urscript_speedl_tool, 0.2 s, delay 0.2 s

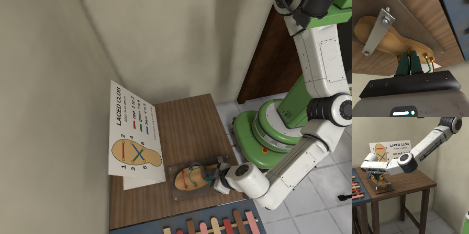R 78 721 153, -44 87 21, -42 0 -91, 11. Base. Camera 790, -6 85 53, 100 7 0

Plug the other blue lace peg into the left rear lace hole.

speedl(in_tool([0.013, 0.000, 0.022, 0.00, 0.00, 0.00]), a=5)
rq_move(252)
set_base([0.000, 0.000, 0.00])
